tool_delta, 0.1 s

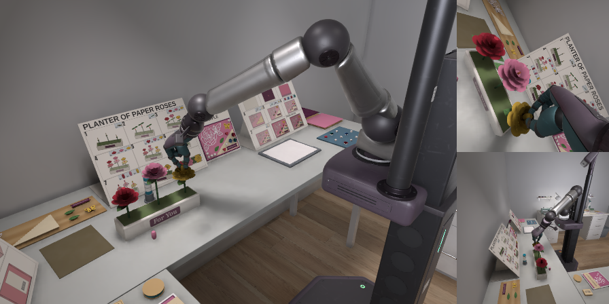R -156 487 910, 14 97 20, -92 6 39, 0, tips 14 36 124, 16 57 125, 6 44 67, -9 40 58, -21 39 53. Base. Camera 645, -1 44 90, 100 2 0

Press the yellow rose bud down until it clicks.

R501498508501500500500t503516495i503487495m500501497r499501499l500501499 B500500500
